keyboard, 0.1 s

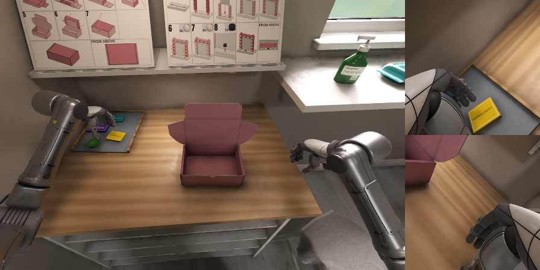R 370 551 395, 0 100 0, -31 0 95, 36, tips 14 25 134, 25 77 135, 7 77 135, -11 77 132. L -415 519 548, 0 100 -1, -22 0 -97, 69, tips 12 -8 134, 25 -93 135, 7 -94 136, -11 -94 131. Base. Head 2 45. Camera 1373, 0 71 71, 100 0 0

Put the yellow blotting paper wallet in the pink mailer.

L> x1
